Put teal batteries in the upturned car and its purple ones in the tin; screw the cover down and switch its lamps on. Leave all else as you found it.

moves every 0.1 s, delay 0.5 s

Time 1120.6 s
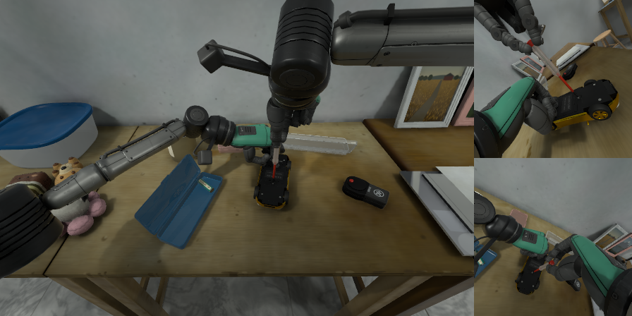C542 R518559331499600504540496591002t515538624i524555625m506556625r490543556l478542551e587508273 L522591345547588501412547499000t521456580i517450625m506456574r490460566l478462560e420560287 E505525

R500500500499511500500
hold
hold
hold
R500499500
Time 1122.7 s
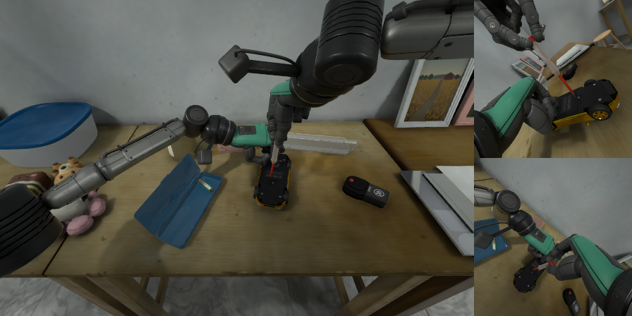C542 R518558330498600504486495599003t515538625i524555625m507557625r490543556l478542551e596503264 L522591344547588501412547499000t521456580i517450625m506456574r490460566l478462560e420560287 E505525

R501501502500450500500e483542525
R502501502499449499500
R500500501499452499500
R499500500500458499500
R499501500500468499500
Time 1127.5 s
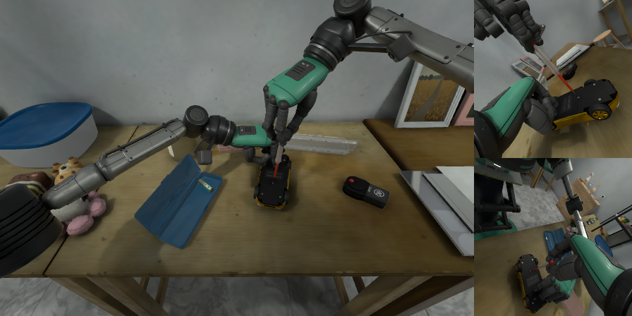C542 R520559332495600499413495450002t516538624i524555625m506556625r490543556l478542551e584529279 L522591345547588501412547499000t521456580i517450625m506456574r490460566l478462560e420560287 E505525

hold
hold
R497501500500500498500
R495501499500500496500
R494501499500504496500
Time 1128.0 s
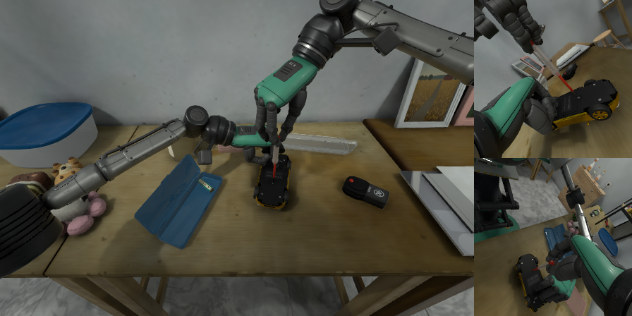C542 R518559332500600500410500456002t516538624i524555625m506556625r490543556l478542551e583528279 L522591345547588501412547499000t521456580i517450625m506456574r490460566l478462560e420560287 E505525

R495501499501507497500
R498501500501504498500
R501501501500498501500
R509502502499497507500 Li499496500
R516502502499499512500
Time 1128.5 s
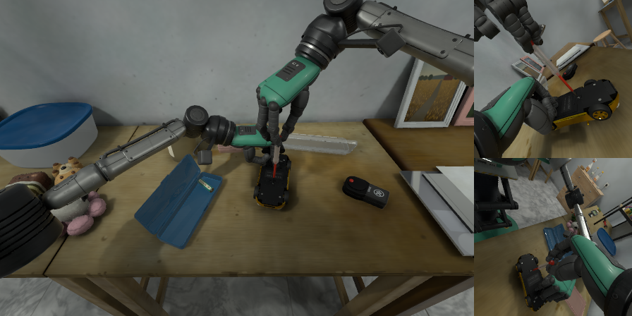C542 R518559332501600500410501456002t516538624i524555625m506556625r490543556l478542551e583528279 L522591345547588501412547499000t521456580i517450625m506456574r490460566l478462560e420560287 E505525

R515502501499502510500
hold
R500501501500495501500e496498502
R499501501500489500500
hold
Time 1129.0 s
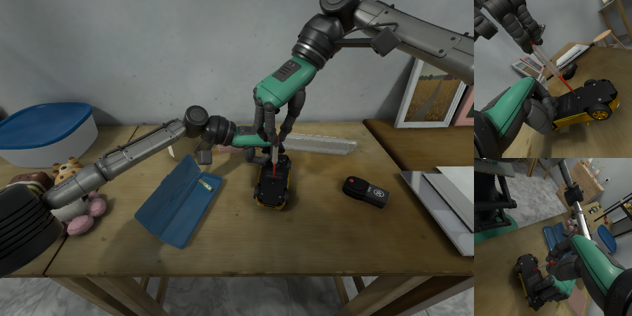C542 R518559332501600500409501459002t516538624i524555625m506556625r490543556l478542551e584528279 L522591345547588501412547499000t521456580i517450625m506456574r490460566l478462560e420560287 E505525

R499501500500498499500
R492501500501502493500
R484501499501501488500
R485501499501499490500t500511497i498494498m500496498
R493501499500498495500
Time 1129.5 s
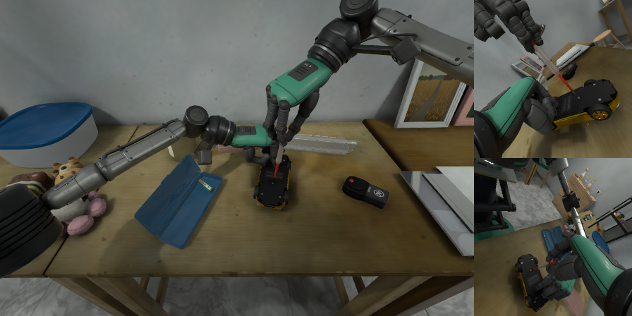C542 R521559332492600499412492454002t516538624i524555625m506556625r490543556l478542551e586530278 L522591345547588501412547499000t521456580i517449625m506456574r490460566l478462560e420560287 E505525

R500501500500501499500
R502501500500504501500 Li500498500
R506501501500504504500
R508501501500502506500
R507502501500501505500
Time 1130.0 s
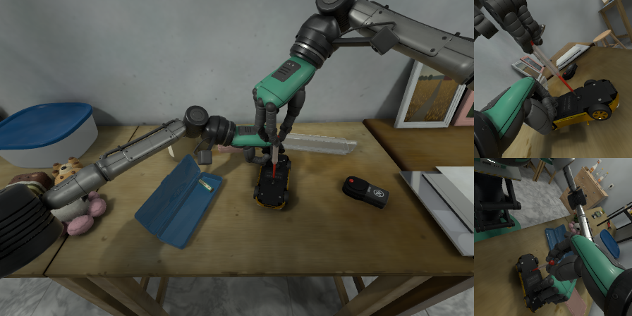C542 R517559332503600500412503453002t515538624i524555625m506556625r490543556l478542551e581527280 L522591345547588501412547499000t521456580i517449625m506456574r490460566l478462560e420560287 E505525

hold
R501501500 Li499497500
hold
hold
R497502500500500498500 Li499497500
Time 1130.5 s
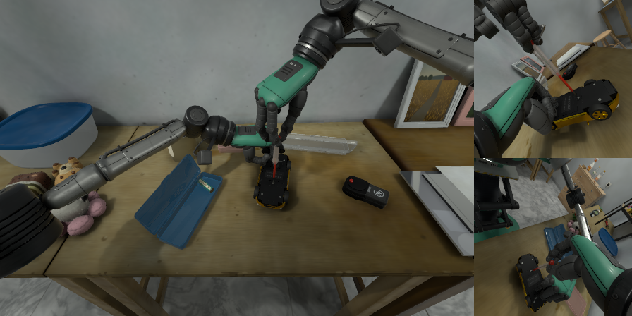C542 R519559332500600500410500456003t515539625i524556625m506557625r490543556l478542551e583528279 L522591345547588501412547499000t521456580i517450625m506456574r490460566l478462560e420560287 E505525

R494502500500501496500
R494501500500504496500e498493500 Li499496500
R496502500501507497500
R498502500501503498500
R501502500500498500500
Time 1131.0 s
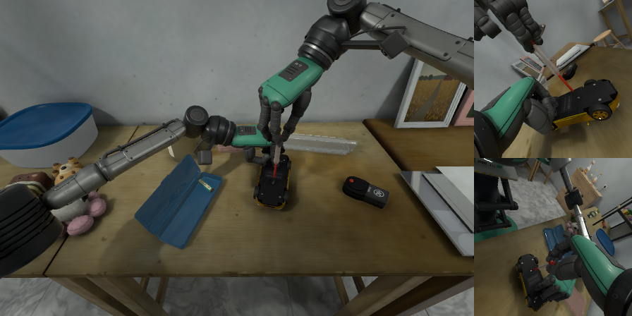C542 R519559332498600500410499456003t515539625i524555625m506557625r490543556l478542551e584529279 L522591345547588501412547499000t521456580i517450625m506456574r490460566l478462560e420560287 E505525

R509502501499497507500
R516502502498499512500
R515502502499502510500t502511496m500495498
R507502501
R501502501500495501500
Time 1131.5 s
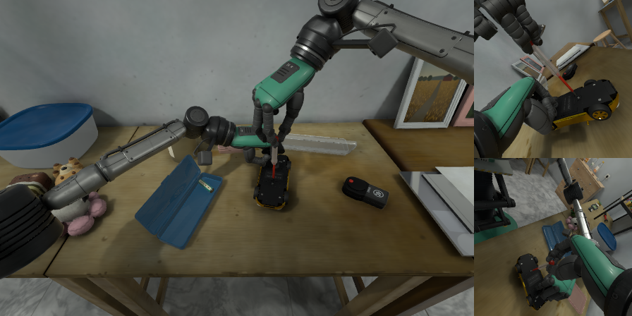C542 R517559332504600501408504460003t515539625i524555625m506557625r490543556l478542551e584527279 L522591345547588501412547499000t521456580i517450625m506456574r490460566l478462560e420561287 E505525

R499501501500489500500
hold
R499501500500498499500
R492501499501501494500
R484501498501501488500
